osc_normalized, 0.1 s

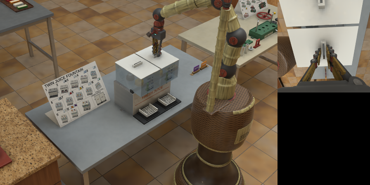R 479 149 364, 1 0 -100, 100 0 1, 18. Base. Camera -982 1626 1616, 59 -53 -61, -66 -75 1

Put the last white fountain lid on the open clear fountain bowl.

[0.000, 0.000, 0.000, 0.000, 0.000, 0.000, 0.58, 0.000, 0.000, 0.000]
